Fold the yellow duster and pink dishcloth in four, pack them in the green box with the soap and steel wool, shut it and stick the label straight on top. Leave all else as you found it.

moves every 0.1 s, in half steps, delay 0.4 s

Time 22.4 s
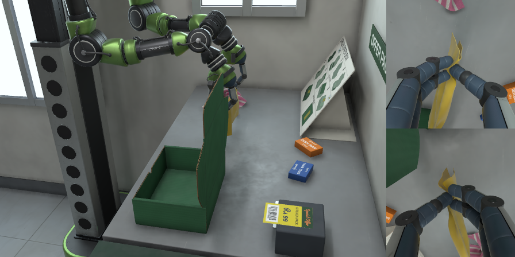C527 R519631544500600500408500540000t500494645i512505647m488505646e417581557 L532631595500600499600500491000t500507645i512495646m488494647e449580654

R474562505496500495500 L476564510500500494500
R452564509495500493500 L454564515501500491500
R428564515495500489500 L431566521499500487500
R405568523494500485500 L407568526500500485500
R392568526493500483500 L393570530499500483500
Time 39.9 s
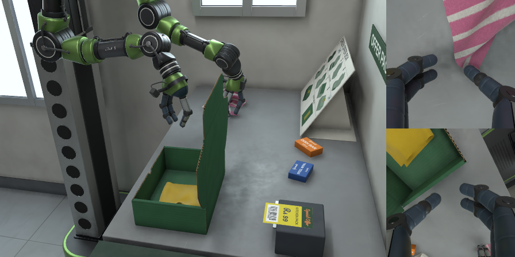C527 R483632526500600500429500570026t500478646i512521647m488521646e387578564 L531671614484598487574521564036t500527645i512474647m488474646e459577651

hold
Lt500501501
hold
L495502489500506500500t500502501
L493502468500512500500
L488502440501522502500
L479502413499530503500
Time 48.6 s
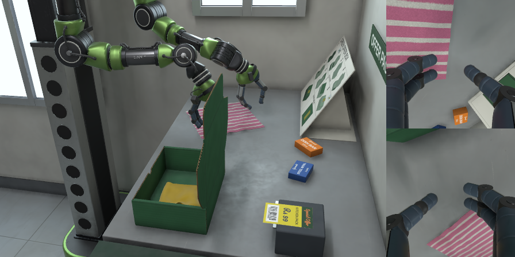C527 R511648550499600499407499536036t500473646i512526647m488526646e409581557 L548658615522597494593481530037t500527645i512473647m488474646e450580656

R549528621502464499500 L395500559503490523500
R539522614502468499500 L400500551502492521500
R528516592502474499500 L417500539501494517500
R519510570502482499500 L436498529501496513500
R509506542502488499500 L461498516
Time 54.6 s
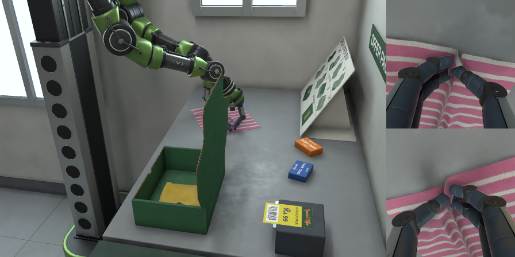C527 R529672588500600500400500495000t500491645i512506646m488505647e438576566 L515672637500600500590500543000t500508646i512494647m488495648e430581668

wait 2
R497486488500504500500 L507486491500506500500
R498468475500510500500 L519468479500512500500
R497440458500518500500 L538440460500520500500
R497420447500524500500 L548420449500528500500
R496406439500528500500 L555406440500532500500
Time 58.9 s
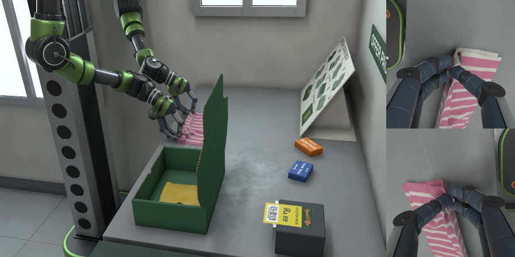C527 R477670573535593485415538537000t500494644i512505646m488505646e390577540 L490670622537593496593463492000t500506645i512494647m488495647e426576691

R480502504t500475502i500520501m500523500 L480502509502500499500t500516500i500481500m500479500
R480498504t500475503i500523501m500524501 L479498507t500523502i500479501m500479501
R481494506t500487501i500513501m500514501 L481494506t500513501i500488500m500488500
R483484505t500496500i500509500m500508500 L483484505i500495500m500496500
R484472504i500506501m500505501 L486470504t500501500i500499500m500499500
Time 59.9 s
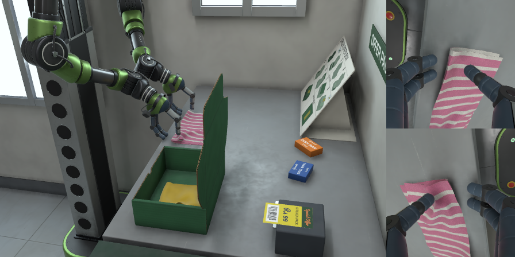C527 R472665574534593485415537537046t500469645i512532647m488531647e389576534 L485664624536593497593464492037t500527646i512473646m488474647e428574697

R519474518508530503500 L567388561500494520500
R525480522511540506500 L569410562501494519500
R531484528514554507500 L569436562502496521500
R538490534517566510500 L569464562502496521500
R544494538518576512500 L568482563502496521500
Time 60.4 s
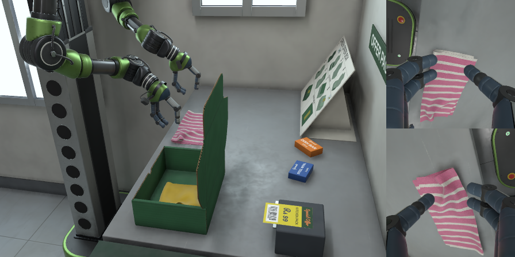C527 R474656577530594484422534552044t500469645i512530647m488530647e390576535 L494642635523597498597477496037t500527646i512473646m488474647e408570698

R548498543521580513500 L562494559501496519500
R548502543521582513500 L555498553503496516500
R548504543521582513500 L543498540501496513500
R548506541520580511500 L531498533502496510500
R545506540520578511500 L523498525501498508500
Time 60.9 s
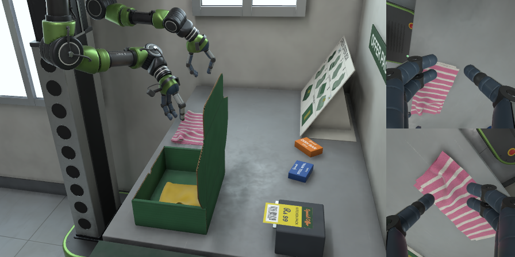C527 R481655583517597485450522584044t500469645i512530647m488530647e402580550 L506636646510599499599490499037t500527646i512473646m488474647e403573677

R542508537520574511500 L519498520501498508500
R534506529516564508500 L515498515
R526504521512548508500 L509500511502498504500
R514502512508528503500 L504500505
R505500507505514502500
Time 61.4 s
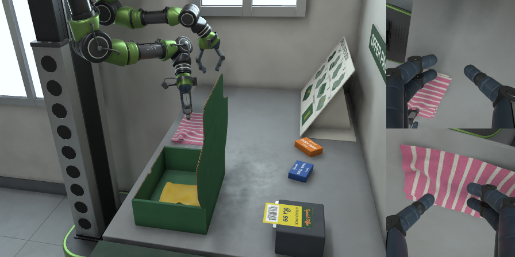C527 R490657592503600495503505600044t500469645i512530647m488530647e420580565 L513636653502600500600498501037t500527646i512473646m488474647e410577669

L498498501
hold
hold
hold
hold
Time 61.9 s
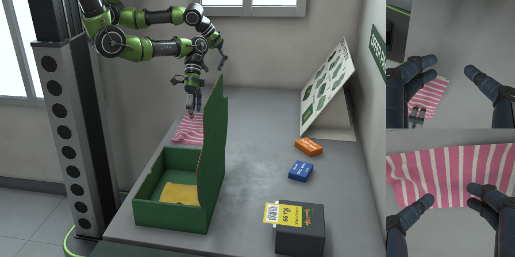C527 R494657595499600500525500597044t500469645i512530647m488530647e427578568 L515636654500600501600500502037t500527646i512473646m488474647e412577668

hold
L497498497
R497498499
hold
hold
hold
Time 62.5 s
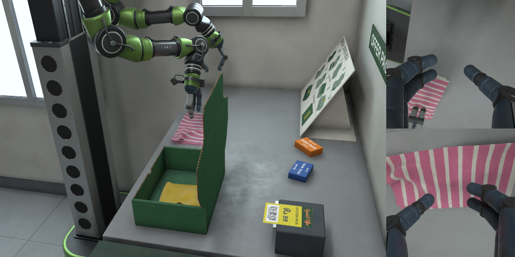C527 R494657595499600500525500597044t500469645i512530647m488530647e428578568 L515636654500600501600500502037t500527646i512473646m488474647e412577668

R500520494
R499538492499500498500
R500556489
R499560492
R500558494
R498550496
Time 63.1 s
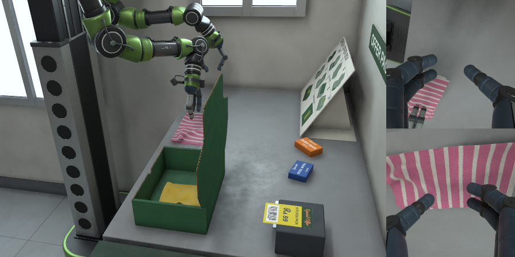C527 R494660594499600500525500597044t500469645i512530647m488530647e428578569 L515636654500600501600500502037t500527646i512473646m488474647e412577668

R497532499
R497516499
hold
hold
R497500499
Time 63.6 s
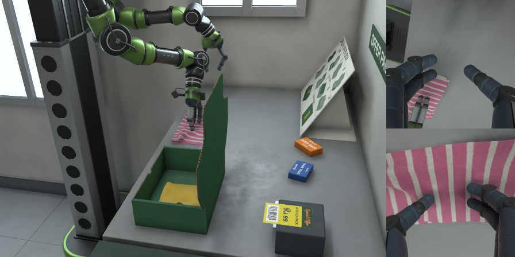C527 R494671593500600500525500597044t500469645i512530647m488530647e432577571 L515636654500600501600500502037t500527646i512473646m488474647e412577668

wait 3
R497502499
R497504499
hold
R497504499
hold
Ri500501500
hold
hold
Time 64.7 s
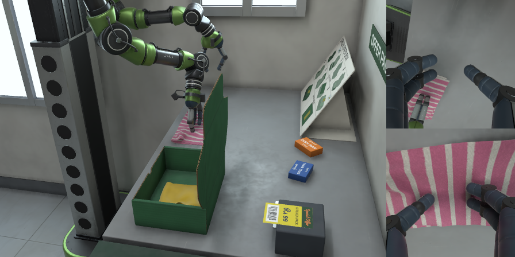C527 R494672593500600501525499597044t500469645i512530646m488530646e432577571 L515636654500600501600500502037t500527646i512473646m488474647e412577668

Rt500505500i500496500m500495500
R497504499
Rt500505500
Rt500505500i500496500m500496500
R497506497498500501500t500505500i500496500m500496500
Rt500505500m500496500
R497504497t500505500i500496500m500496500
Rt500505500m500496500
Rt500505500i500496500
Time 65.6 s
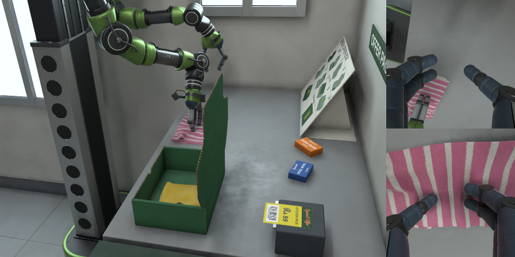C527 R494672593500600500525500597033t500475645i512525646m488525646e432577571 L515636654500600501600500502037t500527646i512473646m488474647e412577668

Rt500505500m500496501
Rt500504500i500497501
Rt500504500i500497501m500496501
Rt500505500i500496500m500496500
R495506498i500496500m500495500
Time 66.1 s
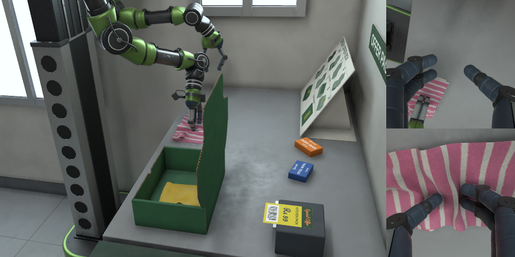C527 R494672593500600500525500597023t500481645i512521646m488521646e432577571 L515636654500600501600500502037t500527646i512473646m488474647e412577668

Rt500505500i500496500m500495500
Rt500505500i500496500
Rm500496500
Rt500505500i500496500m500496500
Rt500501500
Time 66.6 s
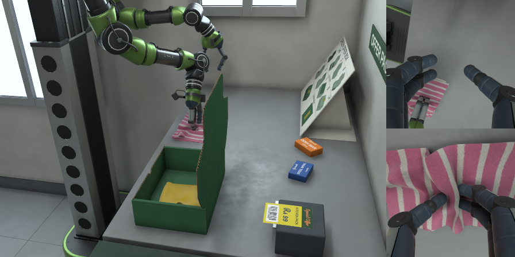C527 R494672593500600500525500597010t500488645i512516646m488514646e432577571 L515636654500600501600500502037t500527646i512473646m488474647e412577668

R497506497i500496500m500500501
R497506497t500500499i500495500
R497504497i500495500
Ri500495500
Ri500495500
R497506497i500494500
Rt500501500i500494500
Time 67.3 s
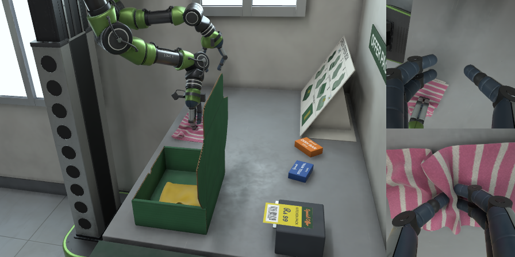C527 R494672594500600500525500597006t500489646i512512647m488513647e432577571 L515636654500600501600500502037t500527646i512473646m488474647e412577668

Ri500499500m500498500
Rt500510496i500493497m500491497
Rt500519491i500486493m500485494
R495504498t500524486i500481490m500481491
Ri500482491
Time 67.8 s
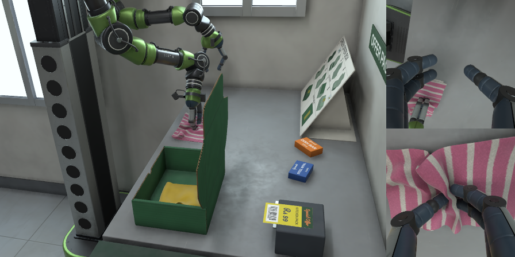C527 R494672594500600500525500597004t500488646i512507647m488513647e433577571 L515636654500600501600500502037t500527646i512473646m488474647e412577668

hold
Rt500522488
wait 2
R497480493500498500500
R497458484500496500500
R498424475500492500500
R500400470500488500500
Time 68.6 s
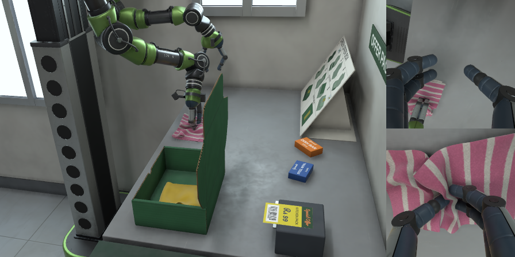C527 R494672593500600500525500597000t500491644i512506646m488510646e433577571 L515636654500600501600500502037t500527646i512473646m488474647e412577668

R500382465500486500500
R502374462500486500500
R500374454501484497500
R501380445500484496500
R502400423500490496500
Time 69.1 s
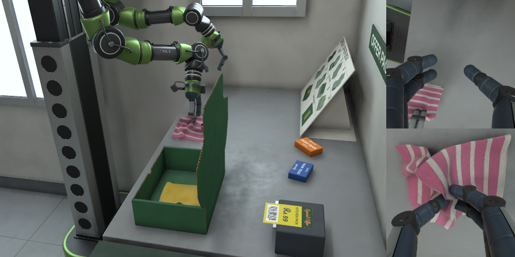C527 R494657589500600500519500598000t500492644i512506646m488509646e425579566 L515636654500600501600500502037t500527646i512473646m488474647e412577668

R505422403498500496500
R506442385498510501500
R508454375497514503500
R508460371498516505500
R508464371497514503500
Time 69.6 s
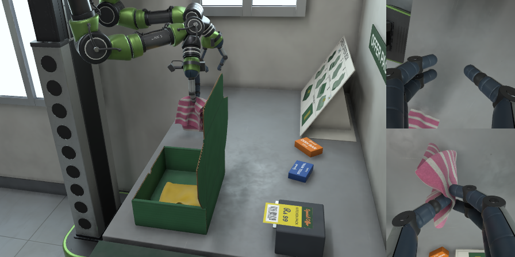C527 R495635576502600501511499599000t500492644i512506646m488507645e416581560 L515636654500600501600500502037t500527646i512473646m488474647e412577668

R507468371498514501500
R501472369498512501500
R494482368
R485494367
R480508370
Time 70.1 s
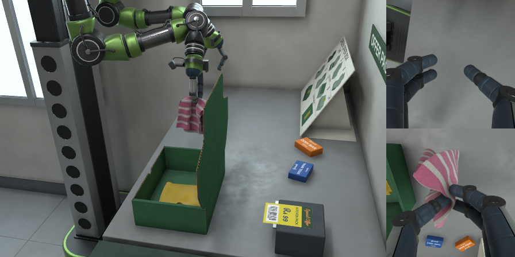C527 R497626550500600501521499598000t500492644i512506646m488507645e416581558 L515636654500600501600500502037t500527646i512473646m488474647e412577668

R477522373
R477548388
R478576407499500498500
R482600425503500497500
R483610433506500498500
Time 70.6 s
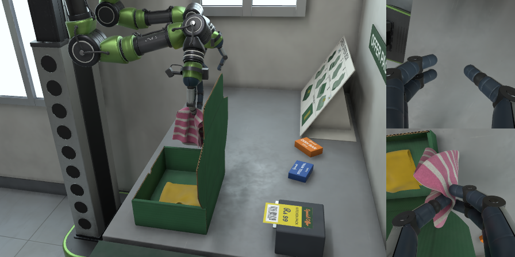C527 R495626521500600501524499597000t500492644i512506646m488507645e416581556 L515636654500600501600500502037t500527646i512473646m488474647e412577668

R480608426511500495500
R478600416516500496500
R474592407519500494500
R474588402519500494500
R473582399523500493500
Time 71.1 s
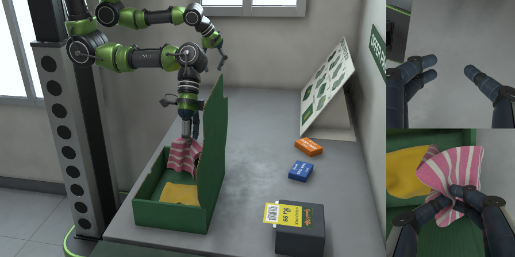C527 R491646505501600506524494597000t500492644i512506646m488507645e416581554 L515636654500600501600500502037t500527646i512473646m488474647e412577668

R473572401525502492500
R476556412522502491500
R481540434517500493500
R487522460509500496500
hold
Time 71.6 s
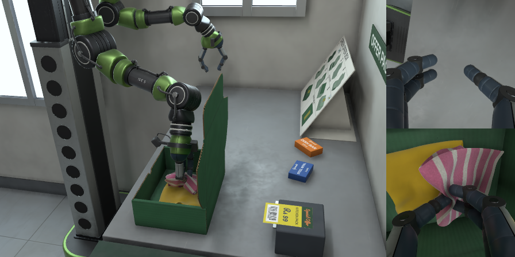C527 R486662487504598521524479595000t500492644i512506646m488507645e425579544 L515636654500600501600500502037t500527646i512473646m488474647e412577668

hold
L499500503
hold
hold
hold
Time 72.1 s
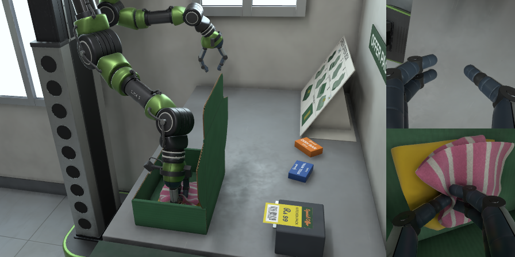C527 R484668478507596529523471593000t500493644i512506646m488507645e429576536 L515636654500600501600500502037t500527646i512473646m488474647e412577668

R498500496498500501500t500520489i500482491 L499500498t500504500i500496500m500496500
R498500490494500500500t500512493i500490494m500492496 L498500496498498501500t500513500i500488500m500487500
R497496488492500501500t500497499i500504498m500504500 L499502492496496500500t500517500i500483500m500483500
R497492488490500502500t500487501i500513500m500513501 L500502489496494500500
R497480493488500503500t500485502i500515501m500515502 L501504487493492499500
R498464496484500504500t500487502 L503504486493490499500
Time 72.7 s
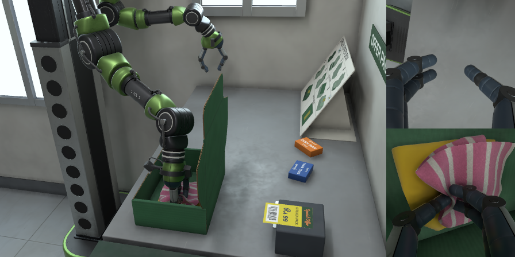C527 R484668477507596527523472593000t500492644i512507646m488507645e429576536 L515636654500600500600500502051t500535646i512467647m488467647e412577668

R500434504478500505500t500494501i500505501m500505501 L502504484493488499500
R501408519474500506500t500499500i500501500 L503504481493488499500
R502388536471500508500 L503506477491488499500
R505382554473498507500 L503506475491486499500
R514408581482490508500 L504506472488486498500
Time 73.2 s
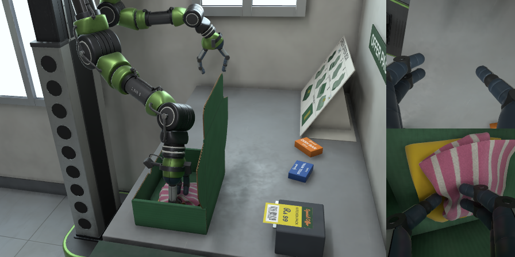C527 R484661475504599516524483596027t500477645i512521647m488521646e427578540 L516637650501600496600499509071t500545646i512456646m488457647e413578669

R524442603495480509500 L505506472488484498500
R533478620505474511500 L507508469488484497500
R537498630509470511500 L507508469488484497500
R539508633508466510500 L506508467488484497500
R538512636506464510500 L506506467488484497500
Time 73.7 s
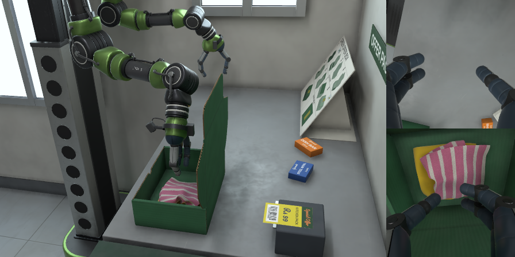C527 R486643487499600502520498598027t500478645i512521647m488522647e419580551 L517638645502599490598500517071t500545646i512456646m488457647e415578670

R539512638502462510500 L505504470488484497500
R540514637499460509500 L505504470488484497500
R540516637497456508500 L505504472490486498500
R542518636494450507500 L506504474490488498500
R544520636492444508500 L505502476490488498500
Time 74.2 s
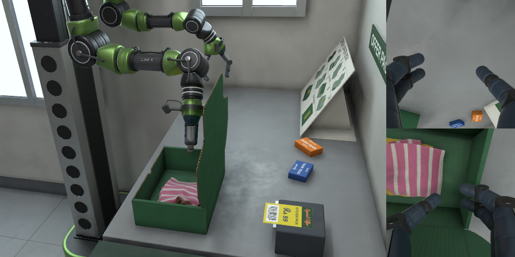C527 R494644513491599504497495600026t500478645i512521647m488522647e417581555 L518640638506598482596499529071t500545646i512456646m488457647e417578671

R546522635491436510500 L504502479492490497500
R547524632489430511500 L502502480492490497500
R550526629489426511500 L501502482495492498500
R549526622489424511500 L503500486495494498500
R547524612490428513500 L501500487495494498500
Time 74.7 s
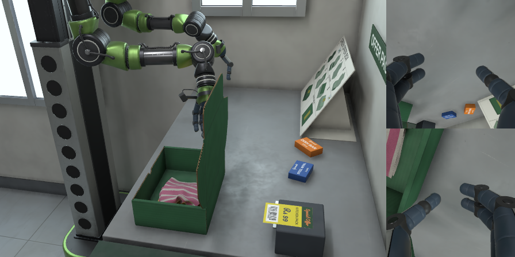C527 R504648544484598493458500591026t500478645i512521647m488522647e420580558 L520641632510596476592500538071t500545646i512456646m488457647e418579672

R538520590491438510500 L501500491
R529514568492454508500 L499500492496496500500
R514510539497472503500 L500500496497498499500
R506504519 L498498496
hold
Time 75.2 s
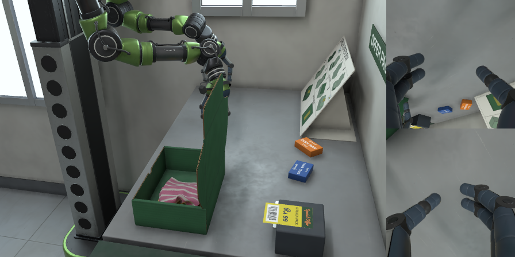C527 R514653566483595476419501559026t500478645i512521647m488522647e429579563 L521641629513595473591500542071t500545646i512456646m488457647e419579672

hold
R497498499500500500500
hold
R492492501
R478482505
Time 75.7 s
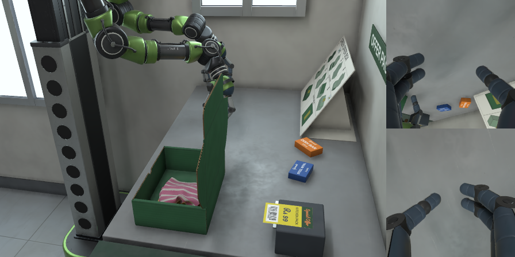C527 R515654569484595473415500552026t500478645i512521647m488522647e431578565 L521641629513595472590500543071t500545646i512456646m488457647e419579672

R459464511
R437444516497500499500
R418428517
R406418514
R403416511
R405420507501502502500
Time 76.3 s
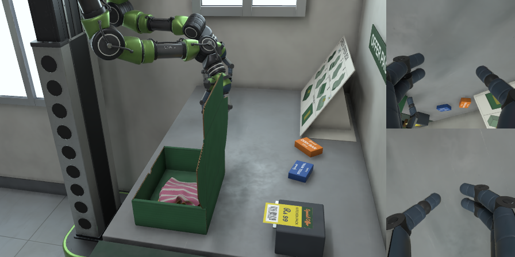C527 R510649571484595473415501552026t500478645i512521647m488522647e425579564 L521641629513595472590500543071t500545646i512456646m488457647e419579672

R418430506
R436446503503502503500
R457464501
R476480499501500502500
R489492500
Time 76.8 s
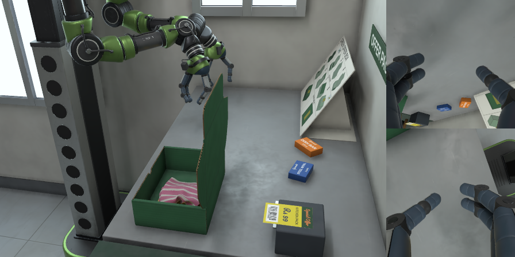C527 R490632573485595473415501552026t500478645i512521647m488522647e409581557 L521641629513595472590500543071t500545646i512456646m488457647e419579672

hold
hold
hold
B506498500
B516494500
